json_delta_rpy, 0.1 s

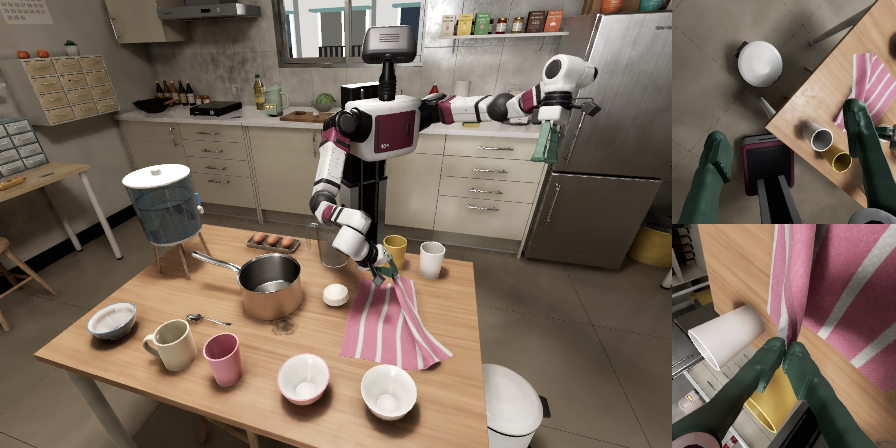R 473 -263 78, -1 69 -72, -58 -59 -56, 1. L 617 95 400, 23 -24 -94, 22 -93 29, 100. Camera 1087 -750 687, -77 39 -50, 47 88 -3

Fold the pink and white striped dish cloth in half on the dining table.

{"right": {"position": {"x": -8.1, "y": -9.6, "z": -4.4}, "rotation": {"roll": -0.2, "pitch": -2.1, "yaw": -2.2}, "grip": 0.00}, "left": {"position": {"x": 0.0, "y": -0.5, "z": 0.0}}}
